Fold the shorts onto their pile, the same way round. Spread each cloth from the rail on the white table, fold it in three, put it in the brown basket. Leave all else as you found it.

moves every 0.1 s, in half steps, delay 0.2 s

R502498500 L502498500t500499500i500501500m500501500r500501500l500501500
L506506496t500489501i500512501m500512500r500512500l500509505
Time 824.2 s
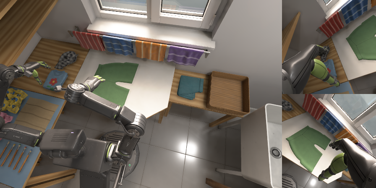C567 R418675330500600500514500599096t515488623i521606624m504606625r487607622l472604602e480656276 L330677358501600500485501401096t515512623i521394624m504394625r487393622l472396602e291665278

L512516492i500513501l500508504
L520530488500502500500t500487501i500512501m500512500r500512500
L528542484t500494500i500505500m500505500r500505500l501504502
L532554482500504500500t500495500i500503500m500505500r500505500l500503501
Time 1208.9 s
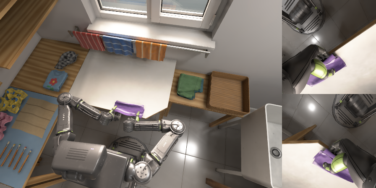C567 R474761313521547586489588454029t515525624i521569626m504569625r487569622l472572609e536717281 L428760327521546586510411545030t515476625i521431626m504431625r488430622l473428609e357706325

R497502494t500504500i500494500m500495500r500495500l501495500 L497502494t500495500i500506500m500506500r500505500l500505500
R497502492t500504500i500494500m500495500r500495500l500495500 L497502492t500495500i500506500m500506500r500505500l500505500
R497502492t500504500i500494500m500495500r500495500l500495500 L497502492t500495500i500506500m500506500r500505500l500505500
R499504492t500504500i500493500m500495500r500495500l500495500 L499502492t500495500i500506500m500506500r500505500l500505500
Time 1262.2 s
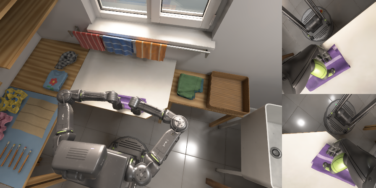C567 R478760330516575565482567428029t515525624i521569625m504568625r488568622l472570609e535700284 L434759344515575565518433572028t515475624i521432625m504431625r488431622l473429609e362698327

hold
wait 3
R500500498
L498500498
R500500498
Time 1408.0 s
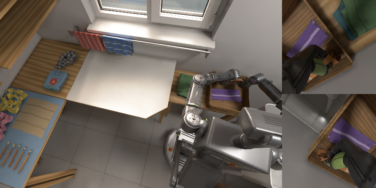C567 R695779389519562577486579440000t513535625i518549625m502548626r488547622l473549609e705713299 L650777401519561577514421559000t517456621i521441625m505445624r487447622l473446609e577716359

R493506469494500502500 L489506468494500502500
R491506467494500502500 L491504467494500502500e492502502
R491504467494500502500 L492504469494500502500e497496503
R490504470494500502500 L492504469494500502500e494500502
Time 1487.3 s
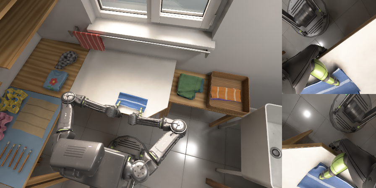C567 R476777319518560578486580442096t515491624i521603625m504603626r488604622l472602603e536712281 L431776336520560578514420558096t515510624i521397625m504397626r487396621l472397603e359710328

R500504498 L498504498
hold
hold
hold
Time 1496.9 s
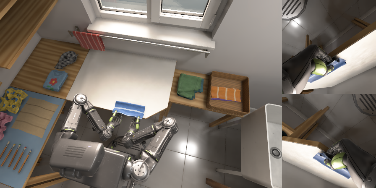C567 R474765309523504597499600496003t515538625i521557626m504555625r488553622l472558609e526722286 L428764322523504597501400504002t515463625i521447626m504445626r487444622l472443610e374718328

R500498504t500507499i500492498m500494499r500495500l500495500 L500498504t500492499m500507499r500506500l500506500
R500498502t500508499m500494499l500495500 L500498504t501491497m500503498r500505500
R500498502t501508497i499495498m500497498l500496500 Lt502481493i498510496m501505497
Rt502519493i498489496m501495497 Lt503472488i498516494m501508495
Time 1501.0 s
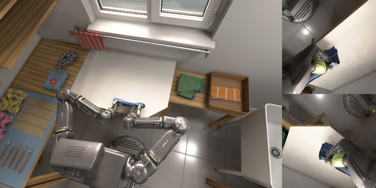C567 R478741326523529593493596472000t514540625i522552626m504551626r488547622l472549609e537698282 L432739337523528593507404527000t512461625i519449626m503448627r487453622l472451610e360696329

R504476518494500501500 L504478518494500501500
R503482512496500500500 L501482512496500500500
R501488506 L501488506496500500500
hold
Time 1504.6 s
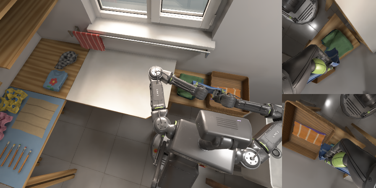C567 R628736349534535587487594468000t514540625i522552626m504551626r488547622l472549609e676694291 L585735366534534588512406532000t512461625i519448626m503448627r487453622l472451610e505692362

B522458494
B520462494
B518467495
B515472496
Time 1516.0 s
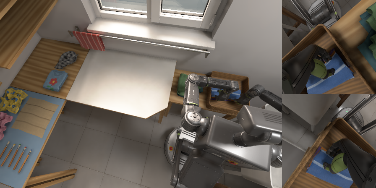C567 R687787356514581557480559422029t515525624i521569626m504569625r487568622l473571610e719714289 L642786367514581557519441579029t515475625i521431625m504431625r488432622l473430609e571721364

R495496489492500502500 L495498489490500503500
R496498486492500502500 L494500487492500502500
R496500485492500502500 L496500485492500502500
R496500485490500503500 L496498485492500502500
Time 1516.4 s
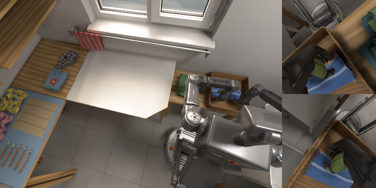C567 R686787353513584552480554418029t515525624i521569626m504569625r487568622l473571610e719714290 L641786365513584552520446582028t515475624i521432625m504432625r488432622l473429609e571721363

R494498485490500503500 L496496486492500502500
R494498487494500502500 L495498489494500502500
R495498489496500501500 L495498489494500502500
R497496488496500499500 L495496489
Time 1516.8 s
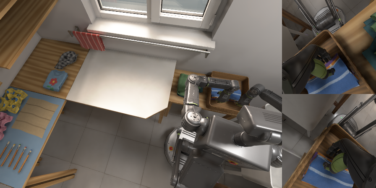C567 R685787350511588547479548415029t515525624i521569626m504569625r487568622l473571610e718715290 L641786362511587548521451585028t515475624i521432625m504432625r488432622l473429609e571722363

R497494490496500499500 L496496493496500499500
hold
L498498499
hold
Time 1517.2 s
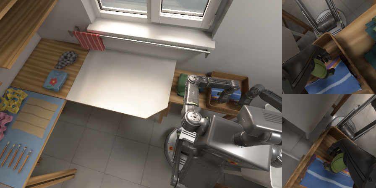C567 R685787348511589544479546414029t515525624i521569626m504569625r487568622l473571610e719714289 L640785360511589544521454586028t515475624i521432625m504432625r488432622l473429609e570723363

hold
R498486501502500499500t500490500i500510500m500510500r500511500l500510500e501490502 L499486498502500499500t500510500i500490500m500490500r500490500l500491500
R499470504504500499500t500484500i500516500m500516500r500516500l500513500e504482499 L500472500504500501500t500516500i500484500m500484500r500484500l500487500
R500454506506500498500r501513500e507476496 L499456502506498500500r500487500
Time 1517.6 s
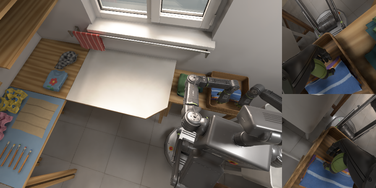C567 R685786348511589545479546414032t515524624i521570626m504571625r487571622l472573610e719713290 L640785360511589545521454586031t515476624i521430625m504430625r488430622l473427609e570722363

R500444508508500500500t500492500m500507500r500507499l500507499e509476494 L499446504508500498500r500492499
R500440508514500496500e510474491 L500444506514500496500l500497500
R501442510517502495500e511472489 L500446508517500495500l500497500
R499448511521502494500r500501500 L499450511521502494500e494466508
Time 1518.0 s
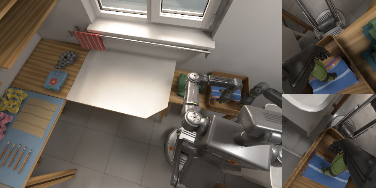C567 R686777350512586549479551416059t515510624i521584626m504584625r487584622l472585609e720710289 L640775361512586549521449584059t515490624i521416625m504416625r487416622l473416609e570718364

R496452509523502494500 L497454513523502494500e496460507
R495456512525502493500 L496458516525502493500e493466506
R493462512525502493500 L494462516525502493500
R493464512525502493500 L494462518525502493500
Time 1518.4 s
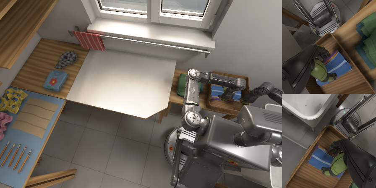C567 R686766353516576563481565426060t515509624i521584626m504584625r487585621l472587609e723704285 L641765364516576563519435574060t515491624i521416625m504416625r487415621l473414609e569710366

R493464512525502493500 L495464520525504493500
R491462513525504493500 L493464520525504493500
R487464514525504491500 L491464519525504491500
R483466515525504491500 L487466520525504491500
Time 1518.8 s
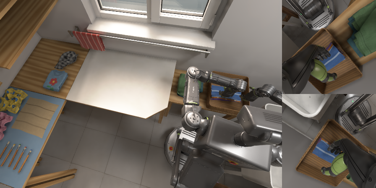C567 R684756357522560577483580442060t515509624i521584626m504584625r487585621l472587609e724701283 L640755370522560577517420557060t515491624i521416625m504416625r487415621l473414609e566703367

R481466515523504492500 L483466521523504492500
R478466518525506491500 L480466524523504492500
R474466519525506491500 L476468525525506491500
R472468520525504491500 L472468528525506491500
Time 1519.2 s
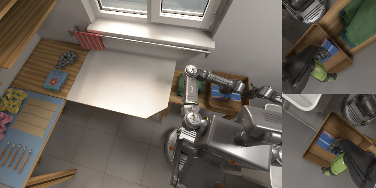C567 R681749361528543586487590459060t515509624i521584626m504584625r487585621l472587609e723700285 L637747375528544586513410542060t515491624i521416625m504416625r487415621l473414609e561700368

R470468520525504491500 L470470529525504491500
R466470520525504491500 L468470529525504491500
R464472520525504491500 L465470530525504491500
R463474522522506490500 L463472531525504491500
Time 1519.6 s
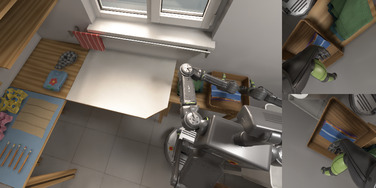C567 R675741367533524591492597477060t515509624i521584626m504584625r487585621l472587609e719700291 L631740382533524591508403523060t515491624i521416625m504416625r487415621l473414609e551697368

R461474523523506492500 L463474531523506492500
R460476521523504492500 L463476531521506492500
R463480518521502492500 L464478528521504492500
R473484514515502494500 L473484522517502495500
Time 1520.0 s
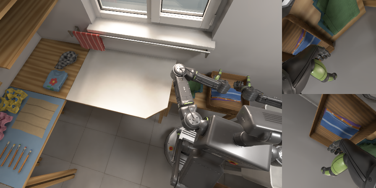C567 R667735372538506592498600494060t515509624i521584626m504584625r487585621l472587609e712700300 L623734390538506592502400506060t515491624i521416625m504416625r487415621l473414609e539696367

R482488509512502497500 L481490513512502497500
R491492505 L491492505
hold
hold
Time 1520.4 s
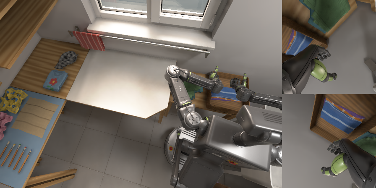C567 R663733375539497592501600503060t515509624i521584626m504584625r487585621l472587609e708700304 L618732393539497592499400497060t515491624i521416625m504416625r487415621l473414609e533697366

hold
hold
L500498500
R503498497 L502498499
hold
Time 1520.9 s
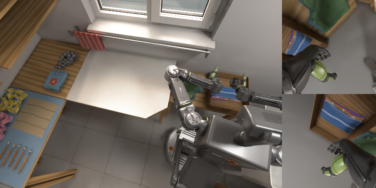C567 R663732375539497592501600503060t515509624i521584626m504584625r487585621l472587609e707700304 L618731393539497592499400497060t515491624i521416625m504416625r487415621l473414609e532697366

hold
hold
B499502500
B496509502
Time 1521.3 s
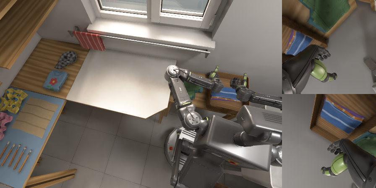C567 R663732375539497592501600503060t515509624i521584626m504584625r487585621l472587609e708700304 L618731394539497592499400497060t515491624i521416625m504416625r487415621l473414609e532697366

B491519505
B486529508
B482537510
B478545512
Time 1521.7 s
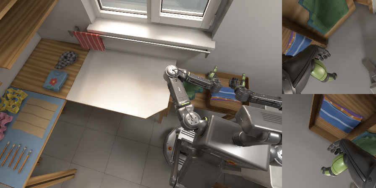C567 R657733375538497592500600503060t515509624i521584626m504584625r487585621l472587609e699700305 L612731393538497592500400497060t515491624i521416625m504416625r487415621l473414609e523697364

B474552514
B473555514
B472557515
B471559516
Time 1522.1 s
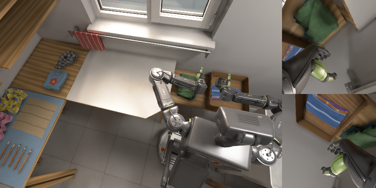C567 R628732376535497594500600503060t515509624i521584626m504584625r487585621l472587609e673700308 L583731392535497594499400497060t515491624i521416625m504416625r487415621l473414609e494697360

B471558515
B473555514
B475551514
B478545512
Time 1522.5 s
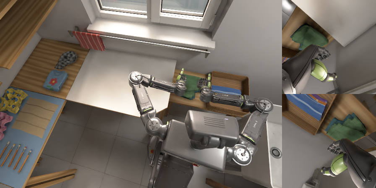C567 R598732376531497595500600503060t515509624i521584626m504584625r487585621l472587609e649700309 L552731390531497595499400497060t515491624i521416625m504416625r487415621l473414609e469697355

B481537510
B486528508
R506500497500500500500 B491519505
B496509502
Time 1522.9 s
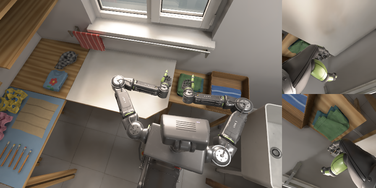C567 R569732374527497596500600503060t515509624i521584626m504584625r487585621l472587609e622700309 L522731387527497596499400497060t515491624i521416625m504416625r487415621l473414609e440697348

B499505501
R504498499 B501508503
B501515506
B501522509
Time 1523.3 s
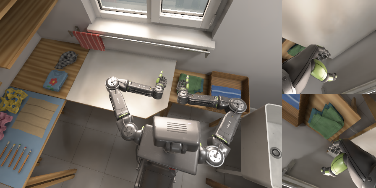C567 R565733374526497596500600503060t515509624i521584626m504584625r487585621l472587609e617700310 L518731386526497596500400497060t515491624i521416625m504416625r487415621l473414609e435697347

B501530511
B502536513
B502542515
B502548518
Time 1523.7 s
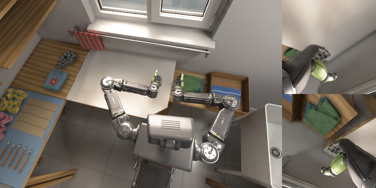C567 R553732378524497597500600503060t515509624i521584626m504584625r487585621l472587609e608700316 L506731389524497597500400497060t515491624i521416625m504416625r487415621l473414609e425697348

B503553520
B503556522
B502560523
B502562523
